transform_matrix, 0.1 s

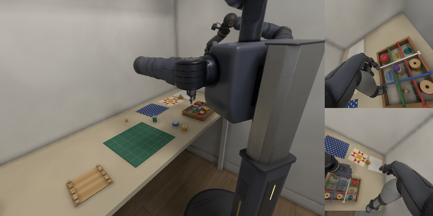R 478 -149 401, 0 0 -100, 98 19 0, 96, tips 15 -12 123, 21 106 124, 4 106 125, -13 107 122, -28 104 102. L 512 -36 100, -2 0 -100, -68 73 1, 30, tips 15 -16 124, 15 -78 126, 6 -44 73, -10 -40 65, -22 -39 59. Base. Camera -426 489 542, 87 -27 -42, -32 -95 -6
right matrix: -0.191 0.982 0.000 0.478 0.982 0.191 -0.002 -0.149 -0.002 -0.001 -1.000 0.401; gripper: 0.096; thumb: 0.015 -0.012 0.123; index: 0.021 0.106 0.124; middle: 0.004 0.106 0.125; ring: -0.013 0.107 0.122; little: -0.028 0.104 0.102
left matrix: -0.731 -0.682 -0.017 0.512 -0.682 0.731 -0.001 -0.036 0.014 0.011 -1.000 0.100; gripper: 0.030; thumb: 0.015 -0.016 0.124; index: 0.015 -0.078 0.126; middle: 0.006 -0.044 0.073; ring: -0.010 -0.040 0.065; little: -0.022 -0.039 0.059
base: 0.000 0.000 0.000

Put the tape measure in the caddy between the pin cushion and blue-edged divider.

right matrix: -0.190 0.982 0.000 0.478 0.982 0.190 -0.003 -0.149 -0.003 0.000 -1.000 0.401
left matrix: -0.857 -0.515 -0.017 0.480 -0.515 0.857 0.002 0.015 0.014 0.011 -1.000 0.100; thumb: 0.015 -0.015 0.124; middle: 0.006 -0.044 0.074; ring: -0.010 -0.040 0.066; little: -0.022 -0.040 0.059
